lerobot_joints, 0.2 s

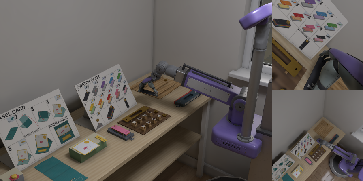R joints -11 103 36 -9 -70 9, 644 102 109, -5 -6 -100, 100 2 -6, 93, tips 16 -19 118, 21 113 114, 4 112 119, -13 111 117, -28 104 97. Torso joints 500. Base. Camera -493 1775 1135, 53 -72 -45, -81 -59 0
{"j1.pos": -10.9, "j2.pos": 103.1, "j3.pos": 35.7, "j4.pos": -8.5, "j5.pos": -70.1, "j6.pos": 9.2, "grip.pos": 100, "thumb_x.pos": 15.6, "thumb_y.pos": -19.2, "thumb_z.pos": 117.6, "index_x.pos": 21.4, "index_y.pos": 112.9, "index_z.pos": 114.2, "middle_x.pos": 3.8, "middle_y.pos": 112.4, "middle_z.pos": 118.7, "ring_x.pos": -12.8, "ring_y.pos": 110.7, "ring_z.pos": 117.0, "little_x.pos": -28.2, "little_y.pos": 103.9, "little_z.pos": 96.9, "t1.pos": 500.0, "forward.pos": 0.0, "left.pos": 0.0, "turn_left.pos": 0.0}

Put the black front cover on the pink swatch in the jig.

{"j1.pos": -17.1, "j2.pos": 102.9, "j3.pos": 42.5, "j4.pos": -11.2, "j5.pos": -71.5, "j6.pos": 15.7, "grip.pos": 100, "thumb_x.pos": 14.4, "thumb_y.pos": -15.3, "thumb_z.pos": 118.6, "index_x.pos": 21.4, "index_y.pos": 108.7, "index_z.pos": 115.5, "middle_x.pos": 3.8, "middle_y.pos": 111.1, "middle_z.pos": 119.1, "ring_x.pos": -11.9, "ring_y.pos": 106.3, "ring_z.pos": 118.7, "little_x.pos": -28.2, "little_y.pos": 103.9, "little_z.pos": 97.0, "t1.pos": 500.0, "forward.pos": 0.2, "left.pos": -0.2, "turn_left.pos": 0.0}
